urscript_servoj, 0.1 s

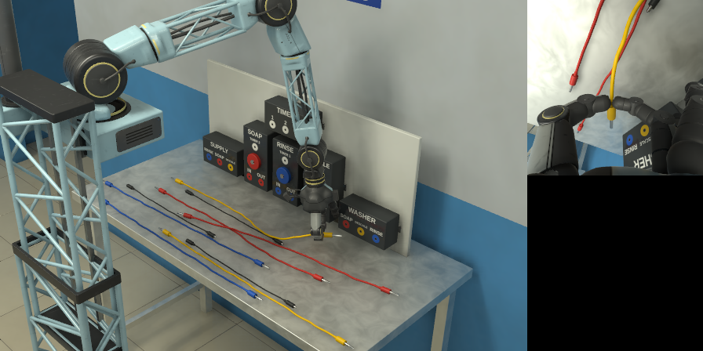R joints 19 72 -8 100 35 3 -89, 611 -297 94, 5 -13 -99, 85 53 -3, 1, tips 0 -19 158, 30 117 163, 0 6 161, -30 116 164. Torso joints 909. Camera -898 -1564 1382, 62 62 -48, 71 -71 0
servoj([0.3281, 1.2541, -0.1472, 1.7477, 0.6195, 0.0609, -1.5448])
rq_move(253)
set_thumb([0.000, -0.019, 0.158])
set_index([0.030, 0.117, 0.163])
set_middle([0.000, 0.006, 0.161])
set_ring([-0.030, 0.116, 0.164])
set_torso([0.909])

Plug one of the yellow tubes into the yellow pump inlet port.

servoj([0.3316, 1.2288, -0.1085, 1.7919, 0.4824, 0.0215, -1.6678])
rq_move(255)
set_thumb([0.000, -0.016, 0.157])
set_index([0.030, 0.118, 0.163])
set_middle([0.000, -0.001, 0.157])
set_ring([-0.030, 0.117, 0.163])
